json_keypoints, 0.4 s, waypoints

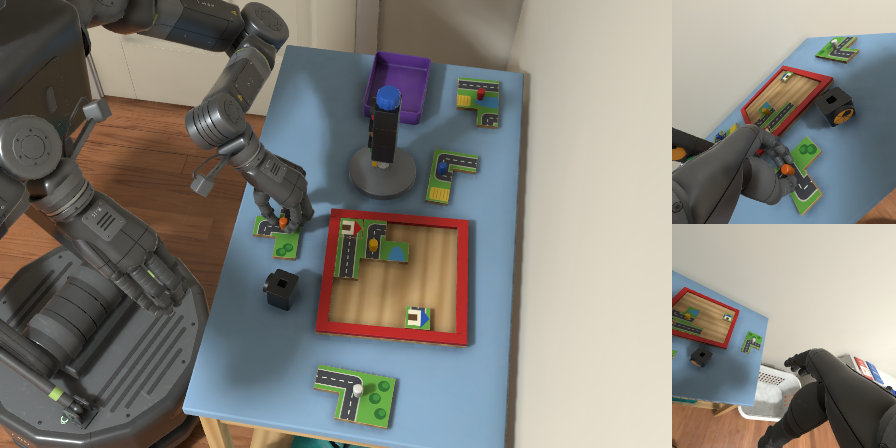R 402 -123 283, 0 0 -100, 100 0 0, 96, tips 15 -12 123, 21 106 124, 4 106 125, -13 107 122, -28 104 102. L 415 175 28, 0 0 -100, -98 -18 0, 16, tips 16 -32 124, 24 -61 126, 6 -64 125, -10 -40 66, -21 -39 60. Base. Camera 868 -474 1162, -27 50 -82, 88 48 1
{"right": {"points": [401.8, -123.0, 402.9, 343.8, -122.7, 282.9, 459.8, -122.7, 282.9], "thumb": [15.0, -12.0, 123.1], "index": [21.1, 105.6, 124.2], "middle": [4.0, 106.3, 125.3], "ring": [-12.5, 106.7, 121.6], "little": [-28.1, 104.4, 102.2]}, "left": {"points": [414.7, 175.2, 148.4, 396.9, 171.8, 28.5, 432.1, 178.1, 28.4], "thumb": [15.5, -31.7, 124.4], "index": [23.8, -61.0, 125.6], "middle": [6.0, -63.9, 125.0], "ring": [-9.6, -40.0, 66.3], "little": [-21.3, -39.2, 59.8]}, "base": [0.0, 0.0, 0.000]}

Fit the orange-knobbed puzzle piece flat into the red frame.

{"right": {"points": [402.2, -122.9, 402.9, 344.1, -123.0, 283.0, 460.1, -123.0, 282.8]}, "left": {"points": [414.5, 175.0, 148.8, 403.7, 172.9, 28.8, 425.1, 176.8, 28.8], "thumb": [15.4, -39.0, 124.5], "index": [23.9, -51.5, 125.8], "middle": [6.0, -57.3, 125.1], "ring": [-9.6, -40.8, 66.2], "little": [-21.1, -39.3, 59.8]}, "base": [0.4, -0.6, 0.000]}
